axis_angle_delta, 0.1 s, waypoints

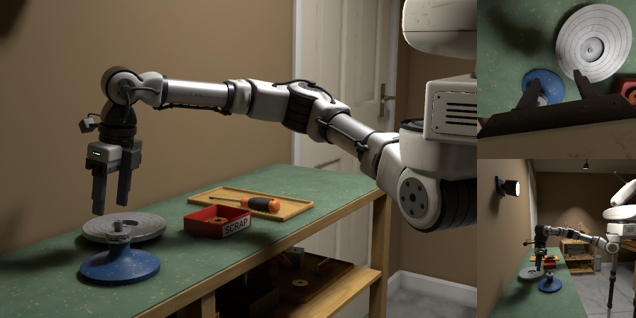R 800 168 100, 14 6 -99, 24 -97 -3, 64. Base. Camera -30 855 405, 60 -78 -21, -79 -61 -1

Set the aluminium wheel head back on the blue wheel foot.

position: 3.3 -1.7 -2.6; rotation: -0.32 0.79 -0.52 7.9
base: 0.0 0.0 0.0
